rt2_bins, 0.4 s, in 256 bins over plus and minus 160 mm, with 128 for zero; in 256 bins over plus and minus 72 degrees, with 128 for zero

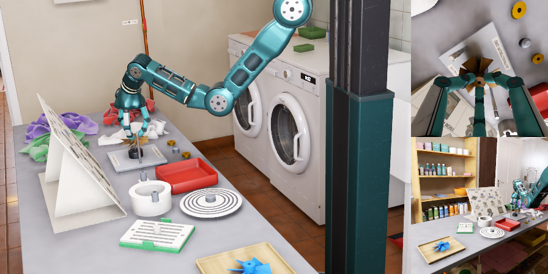R 547 -238 912, 0 0 -100, -60 80 0, 19, tips 0 -18 151, 16 9 151, -15 9 151. Base. Camera 625 1483 1514, -17 -92 -35, -98 20 -7

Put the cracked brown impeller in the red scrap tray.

0 125 133 181 128 128 129 247 128 128 128 128 128 128 128 128 128 128 128 128
